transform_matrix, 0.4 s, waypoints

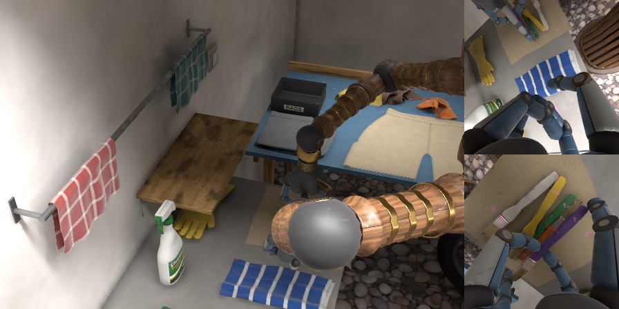R 521 -189 958, 1 0 -100, 99 14 0, 14, tips 0 -17 163, 121 0 175, 0 17 163, -118 0 176. L 487 140 1099, 14 -45 -88, -95 -30 0, 38, tips 0 30 175, -27 0 110, 0 -27 179, 12 0 139. Base. Camera 279 1205 2206, 27 -76 -59, -95 -32 -1
right matrix: -0.139 0.990 0.005 0.521 0.990 0.139 -0.003 -0.189 -0.004 0.005 -1.000 0.958; gripper: 0.014; thumb: 0.000 -0.017 0.163; index: 0.121 0.000 0.175; middle: 0.000 0.017 0.163; ring: -0.118 0.000 0.176
left matrix: 0.267 -0.953 0.143 0.487 -0.839 -0.303 -0.452 0.140 0.475 0.001 -0.880 1.099; gripper: 0.038; thumb: 0.000 0.030 0.175; index: -0.027 0.000 0.110; middle: 0.000 -0.027 0.179; ring: 0.012 0.000 0.139
base: 0.000 0.000 0.000

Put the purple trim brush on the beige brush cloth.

right matrix: -0.139 0.990 0.006 0.518 0.990 0.139 -0.002 -0.189 -0.003 0.006 -1.000 0.949; gripper: 0.000; thumb: 0.000 -0.013 0.161; index: 0.123 0.000 0.173; middle: 0.001 0.013 0.160; ring: -0.124 0.000 0.173
left matrix: 0.267 -0.953 0.143 0.487 -0.839 -0.303 -0.453 0.141 0.475 0.001 -0.880 1.099; index: -0.026 0.000 0.114; middle: 0.000 -0.028 0.179; ring: 0.018 0.000 0.129
